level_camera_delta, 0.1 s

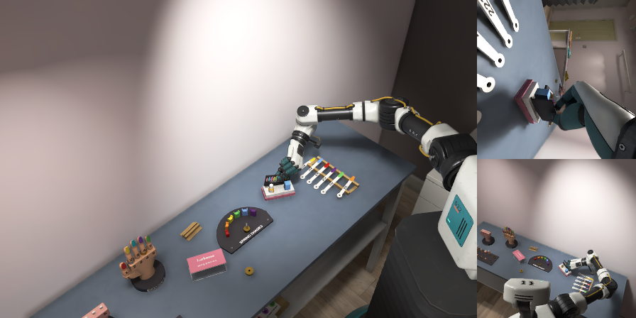R 108 1187 1093, -74 62 -26, 25 -11 -96, 0, tips 15 39 124, 16 53 126, 7 45 63, -10 43 56, -22 42 51. Base. Camera 1262, -2 71 71, 100 4 0

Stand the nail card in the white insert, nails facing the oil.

R506501500505501500500t501512496i502488496m500500500r500499501l500500500
